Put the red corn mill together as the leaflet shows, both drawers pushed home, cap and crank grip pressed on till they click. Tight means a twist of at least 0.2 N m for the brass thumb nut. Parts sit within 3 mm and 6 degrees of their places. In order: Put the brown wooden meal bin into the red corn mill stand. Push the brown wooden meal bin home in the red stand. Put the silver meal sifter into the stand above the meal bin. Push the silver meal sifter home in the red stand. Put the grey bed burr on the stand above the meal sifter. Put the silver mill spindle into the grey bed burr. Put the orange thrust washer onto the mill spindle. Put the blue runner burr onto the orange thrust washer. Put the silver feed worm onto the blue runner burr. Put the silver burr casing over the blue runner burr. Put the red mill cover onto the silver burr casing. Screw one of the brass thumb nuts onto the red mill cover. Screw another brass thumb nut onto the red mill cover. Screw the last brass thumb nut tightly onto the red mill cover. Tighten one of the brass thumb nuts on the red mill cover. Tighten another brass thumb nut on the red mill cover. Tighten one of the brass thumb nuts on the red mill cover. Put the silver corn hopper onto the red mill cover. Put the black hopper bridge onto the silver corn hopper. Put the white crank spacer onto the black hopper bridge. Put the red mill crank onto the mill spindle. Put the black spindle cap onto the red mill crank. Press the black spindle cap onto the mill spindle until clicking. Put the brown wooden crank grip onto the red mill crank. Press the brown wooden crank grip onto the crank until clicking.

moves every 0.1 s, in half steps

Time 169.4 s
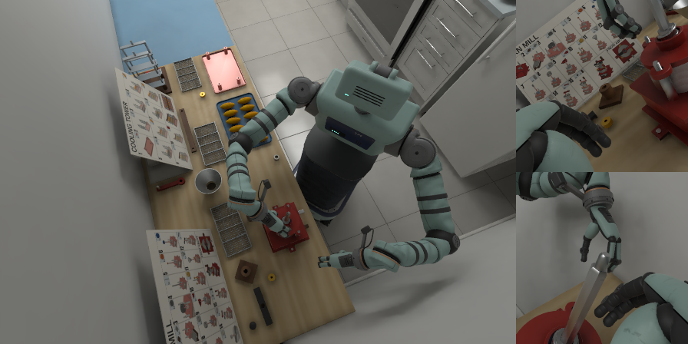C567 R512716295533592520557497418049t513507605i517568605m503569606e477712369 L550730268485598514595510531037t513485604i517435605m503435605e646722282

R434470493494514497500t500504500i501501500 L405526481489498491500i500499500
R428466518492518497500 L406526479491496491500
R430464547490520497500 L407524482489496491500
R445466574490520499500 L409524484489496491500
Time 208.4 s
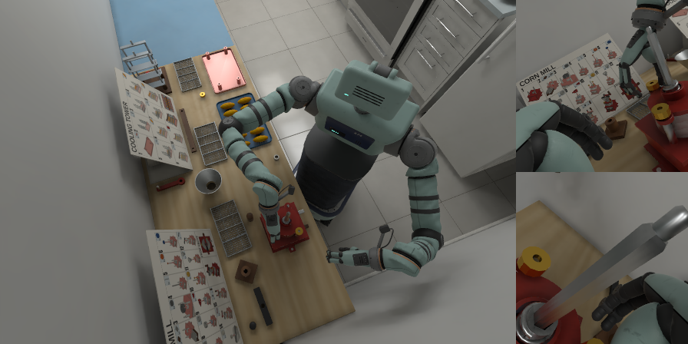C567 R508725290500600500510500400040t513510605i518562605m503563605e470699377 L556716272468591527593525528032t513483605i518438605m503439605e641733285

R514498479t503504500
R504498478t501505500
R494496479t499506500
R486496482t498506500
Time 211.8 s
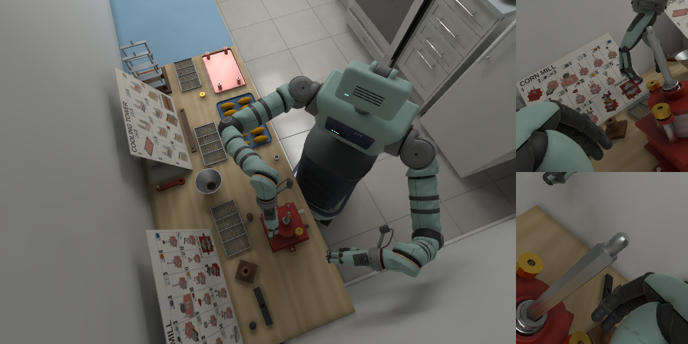C567 R505719294500600500510500400031t513517604i518561605m503562605e469702378 L556716272468591527593525528032t513483605i518438605m503439605e641733285

Re523562474
Re523552476
R500496502
hold
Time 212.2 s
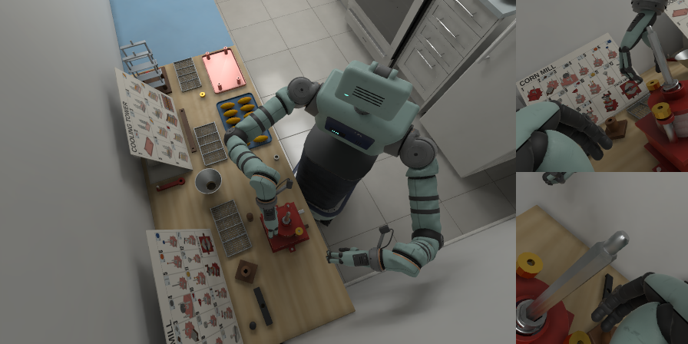C567 R505719294500600500510500400031t513517605i518561605m503562605e473712374 L556716272468591527593525528032t513483605i518438605m503439605e641733285

hold
hold
R496482516t500497500i500503500m500503500
R489466529t500496500i500505500m500504500
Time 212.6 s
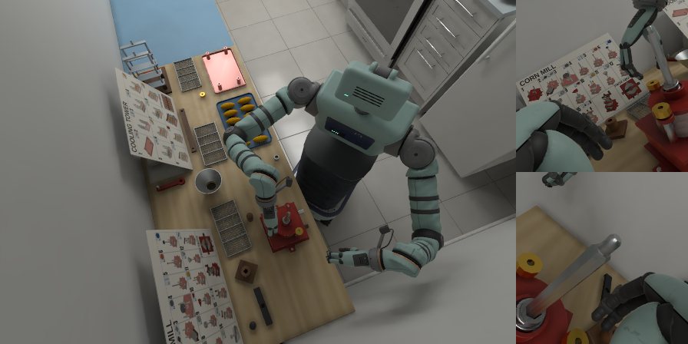C567 R505717296500600499510499400034t513516605i518562605m503563605e472711375 L556716272468591527593525528032t513483605i518438605m503439605e641733285

R479466548t500496500
R470476567e470494549
R463492582e466508569
R458506592e464514585
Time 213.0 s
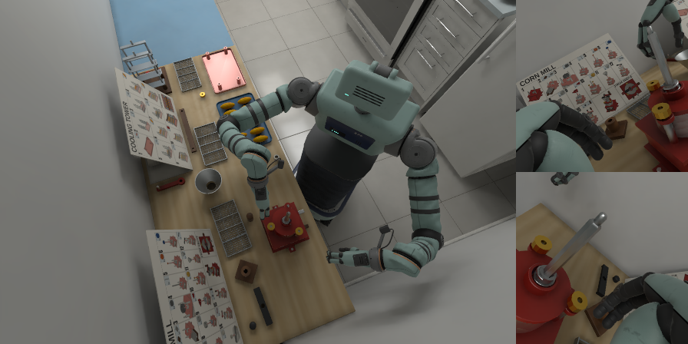C567 R497714311500600499509499400039t513514604i518566605m503565605e465709386 L556716272468591527593525528032t513483605i518438605m503439605e641733285

R457514594e468516593
R457516594e473514598
R457516594e481512602
R457516594e488512607
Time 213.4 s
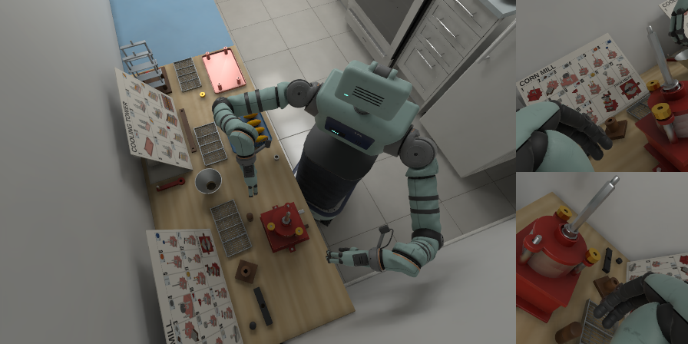C567 R488718331500600499510499400040t513513604i518566605m503565605e459712409 L556716272468591527593525528032t513483605i518438605m503439605e641733285

R457514594e498510606
R457514596e506510607
R459516596e514514606
R459518594e523522599
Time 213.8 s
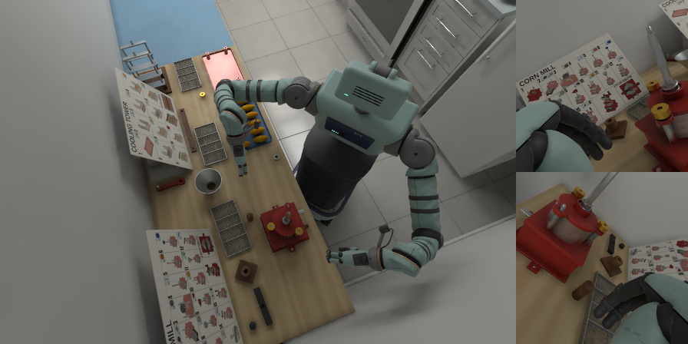C567 R478722352500600498510498400040t513513604i518566605m503565605e460715434 L556716272468591527593525528032t513483605i518438605m503439605e641733285

R458516592e529530588
R457514594e534538576
R457516594e537544566
R459516594e542542561
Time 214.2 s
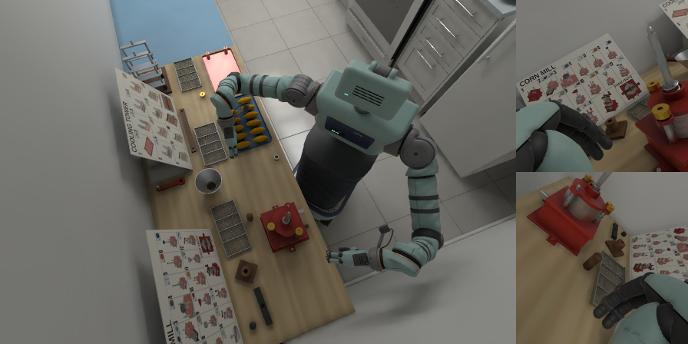C567 R468726372500600498510498400040t513513604i518566605m503565605e468724452 L556716272468591527593525528032t513483605i518438605m503439605e641733285

R459516594e542538555
R457514594e541530551
R457516596e541526547
R457516594e540520543
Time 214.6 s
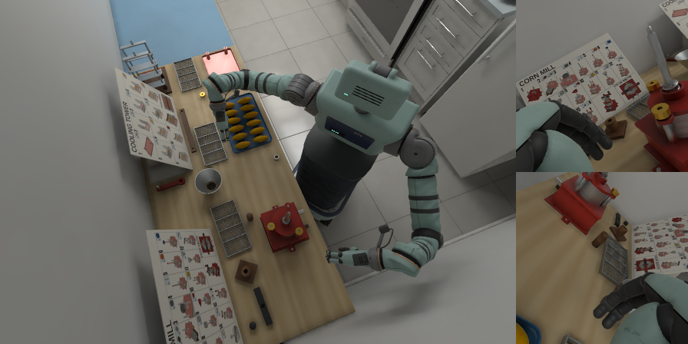C567 R459729392500600498510498400040t513513604i518566605m503565605e478732464 L556716272468591527593525528032t513483605i518438605m503439605e641733285

R457516594e538514538
R459516594e534510534
R459514594e531504530
R459514594e525498527
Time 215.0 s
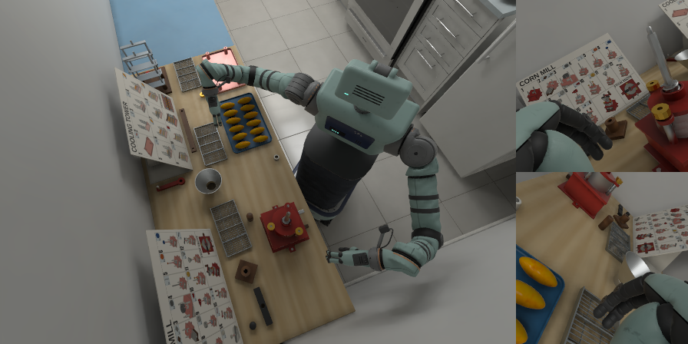C567 R449733412500600498510498401040t513513604i518566605m503565605e486735472 L556716272468591527593525528032t513483605i518438605m503439605e640733285

R459516594e523494527
R459516594e523484531
R457514596e517476528
R459516596e511470525
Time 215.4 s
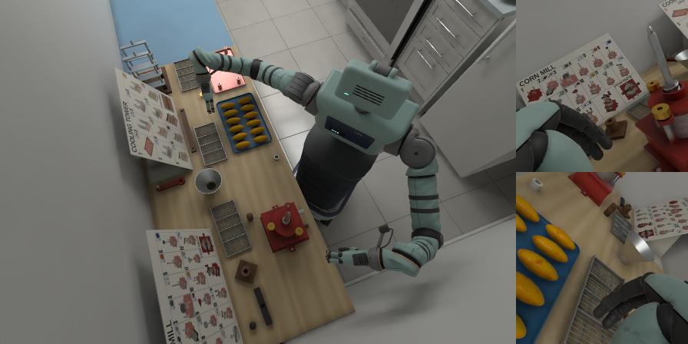C567 R440737433501600498510498401040t513513604i518566605m503565605e491732478 L556716272468591527593525528032t513483605i518438605m503439605e640733285

R459516594e508474519
R459514594e498468514
R459516594e495464511
R460516592
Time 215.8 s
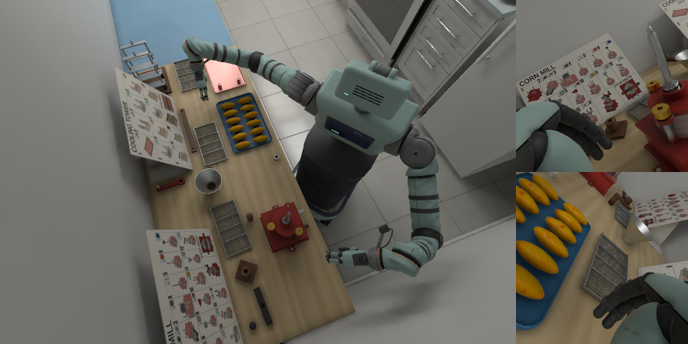C567 R430741453501600498510498401040t513513604i518566605m503565605e492725482 L555716272468591527593525528032t513483605i518438605m503439605e640733285

R464514587e482464498
R470510575e479464494
R478506556e479474490
R486504539
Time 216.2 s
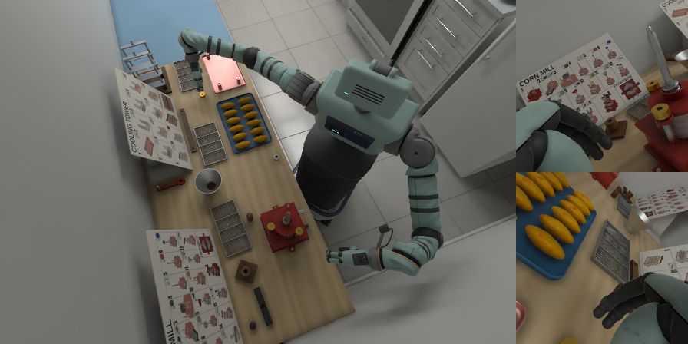C567 R423744467500600498510498400040t513513604i518566605m503565605e487718481 L555716272468591527593525528032t513483605i518438605m503439605e640733285

R494502521
hold
hold
hold
R503508490
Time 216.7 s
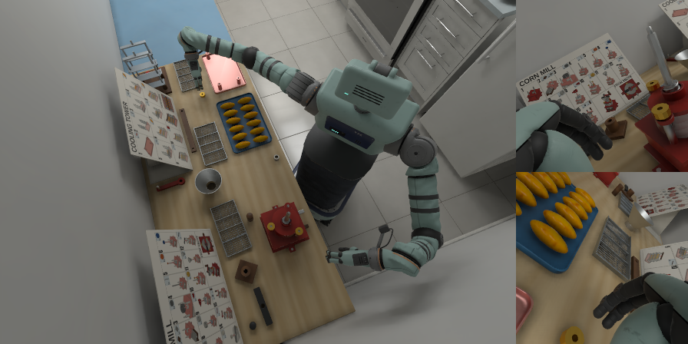C567 R423744469500600499510499400040t513513604i518566605m503565605e486717480 L555716272468591527593525528032t513483605i518438605m503439605e640733285

R502522482502500500500
R500528480
R500526484
R503528490
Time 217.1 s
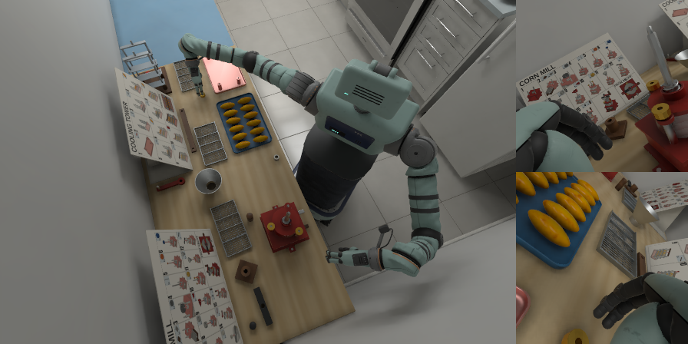C567 R422750465500600500510500400040t513513604i518566605m503565605e487722479 L555716272468591527593524528032t513483605i518438605m503439605e640733285

R504530496500502502500
R502526498
R502522500500500500500
R502512500
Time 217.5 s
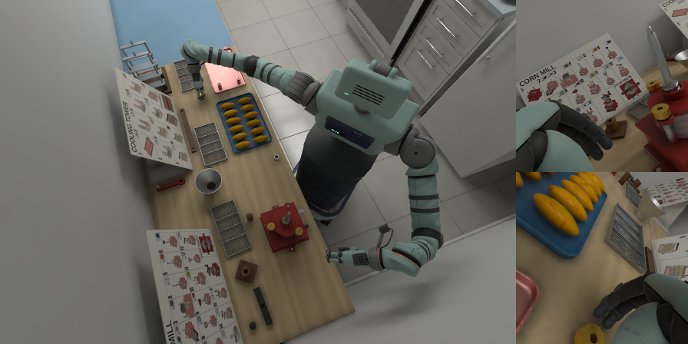C567 R422757464500600500509500400040t513513604i518566605m503565605e487727477 L556716272468591527593525528032t513483605i518438605m503439605e640733285

hold
hold
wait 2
Rt500504500i500498500m500497500
Rt500506500i500495500m500495500
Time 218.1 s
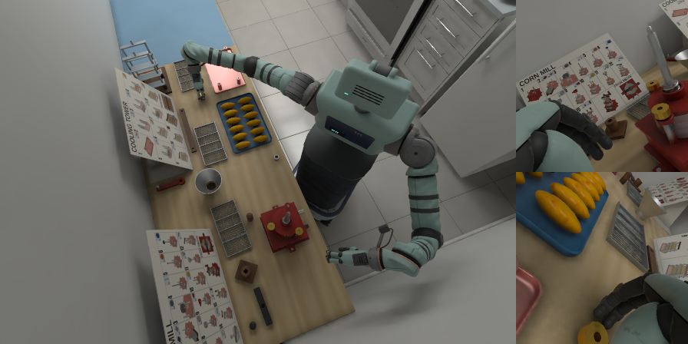C567 R422758464500600500509500400037t513515605i518565605m503564605e487727477 L555716272468591527593525528032t513483605i518438605m503439605e640733285

Rm500495500
Rt500505500i500496500m500495500
Rt500504500i500496500m500495500
Rt500504500i500496500m500495500
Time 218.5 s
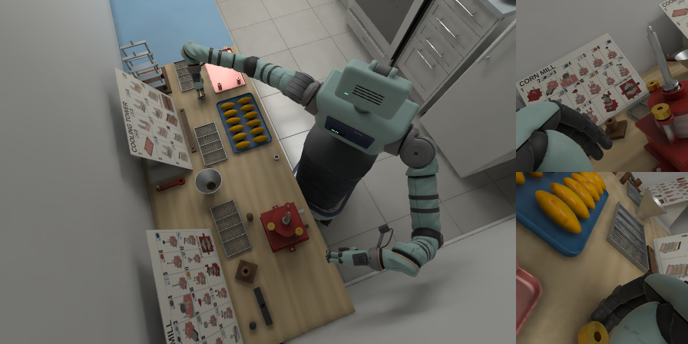C567 R422758464500600500509500400025t513521605i518559605m503558605e487727477 L555716272468591527593525528032t513483605i518438605m503439605e640733285

Rt500504500i500496500m500495500
Rt500504500i500496500m500495500
Rt500499500m500499500
Rt500501499i500501500m500499499
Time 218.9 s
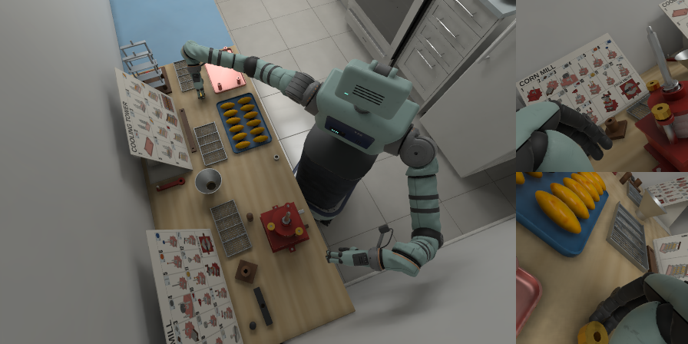C567 R422758464500600500509500400022t513521605i518556605m503555606e487727477 L555716272468591527593525528032t513483605i518438605m503439605e640733285

Rt500506499i500499500m500498499
Rt500511497i499497499m500496498
Rt501513497i499494498m500495498
Rt500511497
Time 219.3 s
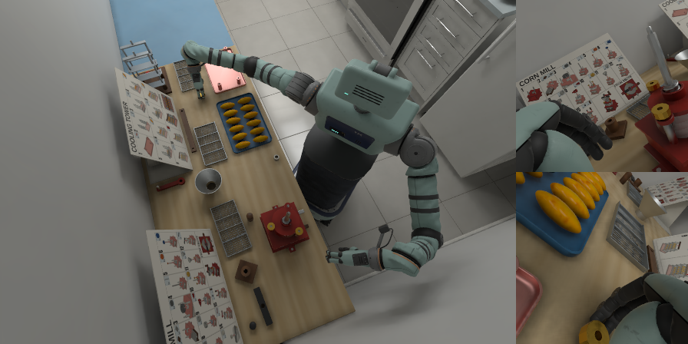C567 R422758464500600500509500400020t513523604i517556605m503555605e487727477 L555716272468591527593525528032t513483605i518438605m503439605e640733285

R504494500
R504482500
R502472498t500507499i500497500m501496499
R505474492500498500500
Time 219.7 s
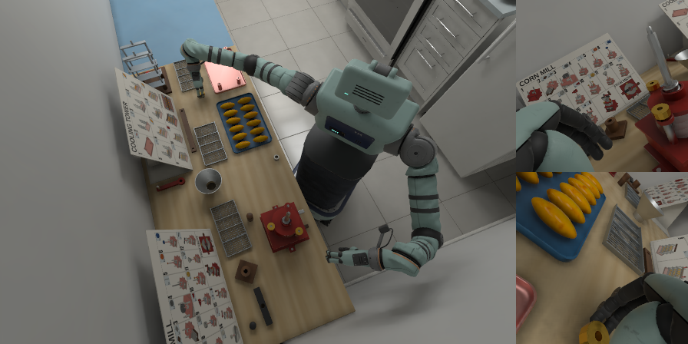C567 R423754464500600500509500400020t513523604i518556605m503555605e487725478 L555716272468591527593525528032t513483605i518438605m503439605e640733285

R510478485500496500500
R515482472500492500500t500507498
R521484454500486500500e506508501
R531482435500482500500e506512501
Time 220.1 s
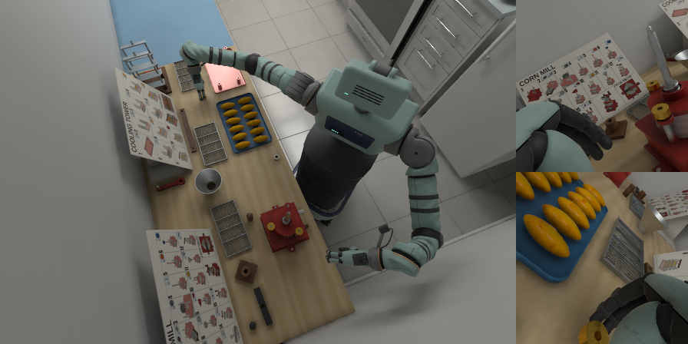C567 R426751455500600501517501402020t513523604i518556605m503556606e489725479 L555716272468591527593525528032t513483605i518438605m503439605e640733285

R537478418500478500500t500509498i500495499e504510498
R542476410498476500500t500510497m500495498
R542476408498474500500t500511497i500494498
R545476406498474500500
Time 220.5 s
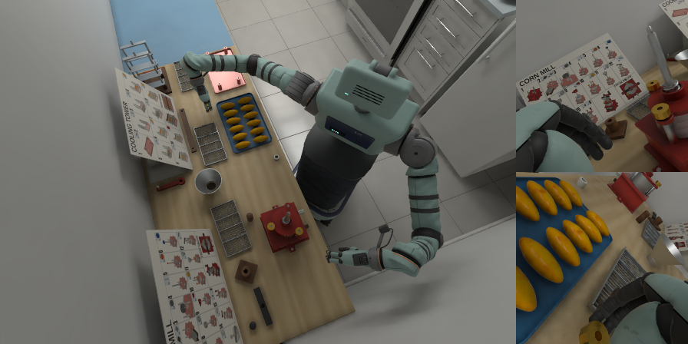C567 R435747436499600502535502406019t513523604i518555605m503555605e489726479 L556716272468591527593525528032t513483605i518438605m503439605e640733285

R545476404498474500500
R543476406498474500500
R543476406498476498500e467496470
R543476406498476498500
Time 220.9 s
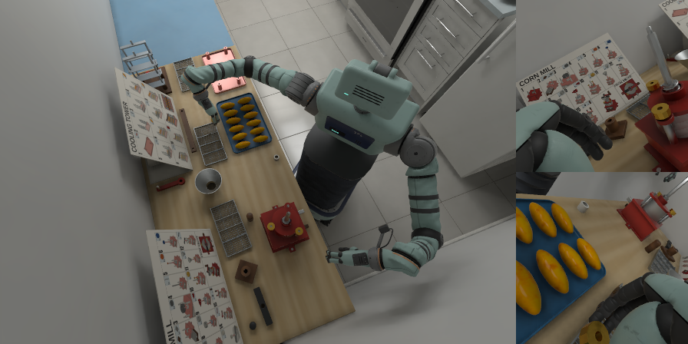C567 R444743415500600502553501415019t513523604i518555605m503555605e484724475 L555716272468591527593524528032t513483605i518438605m503439605e640733285

R543476406498474500500
R543474406498474500500
R543474406498474500500
R545474406498474500500e454482441
